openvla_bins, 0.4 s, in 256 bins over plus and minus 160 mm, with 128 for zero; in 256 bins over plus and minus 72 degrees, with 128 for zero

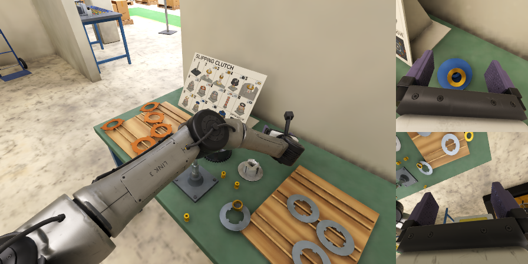R 320 66 201, 0 76 65, 51 56 -65, 94. L 321 7 787, 17 -32 93, 95 30 -8, 91. Base. Camera 618, 0 -76 -65

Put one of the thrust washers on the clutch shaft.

128 128 128 128 128 128 255 128 136 134 128 128 128 168 128 128 128
